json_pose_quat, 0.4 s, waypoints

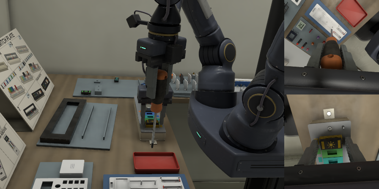R 321 -20 60, 0 0 -100, 100 0 0, 54. L 364 252 281, 0 -1 -100, -79 -61 1, 33. Base. Camera 481 869 529, -12 -91 -38, -99 10 7
{"right": {"position": [0.321, -0.020, 0.060], "rotation": [0.001, -0.708, -0.706, 0.000], "gripper": 0.054}, "left": {"position": [0.364, 0.252, 0.281], "rotation": [0.003, 0.897, -0.442, 0.000], "gripper": 0.033}, "base": [0.000, 0.000, 0.000]}

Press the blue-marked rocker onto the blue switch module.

{"right": {"position": [0.319, -0.049, 0.085], "rotation": [0.001, -0.729, -0.685, 0.001]}, "left": {"rotation": [0.003, 0.897, -0.442, -0.001], "gripper": 0.000}}
